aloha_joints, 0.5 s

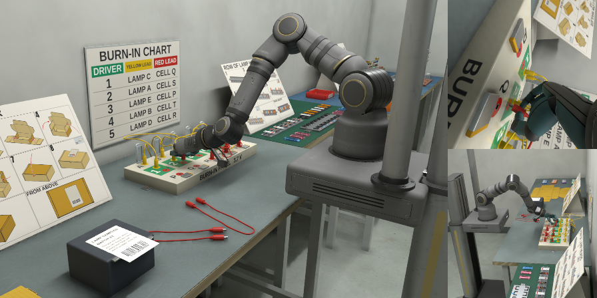R joints 17 57 38 116 23 -59 -103, 560 88 56, 58 -56 -58, 71 70 4, 2, tips 15 28 90, 16 47 92, 6 38 53. Torso joints 582. Base. Camera -213 1069 499, 51 -80 -32, -84 -54 2
[0.294, 0.993, 0.659, 2.018, 0.400, -1.024, -1.789, 0.03, 0.015, 0.028, 0.090, 0.016, 0.047, 0.092, 0.006, 0.038, 0.053, 0.582, 0.000, 0.000, 0.000]

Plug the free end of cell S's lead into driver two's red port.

[0.282, 1.008, 0.654, 2.018, 0.398, -1.040, -1.785, 0.00, 0.017, 0.041, 0.083, 0.018, 0.034, 0.083, 0.006, 0.038, 0.052, 0.582, 0.000, 0.000, 0.000]
